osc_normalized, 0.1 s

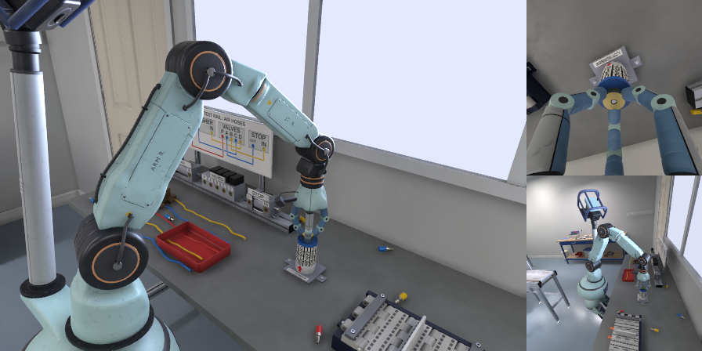R 437 -154 126, 0 -1 -100, 85 53 -1, 23, tips 0 -20 146, 16 10 146, -17 10 146. Base. Camera -276 -576 655, 71 58 -40, 64 -77 2

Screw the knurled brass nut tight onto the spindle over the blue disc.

[0.000, 0.000, 0.000, -0.004, 0.003, -0.331, 0.89, 0.000, 0.000, 0.000, 0.000, 0.000, 0.000, 0.000, 0.000, 0.000, 0.000, 0.000, 0.000]
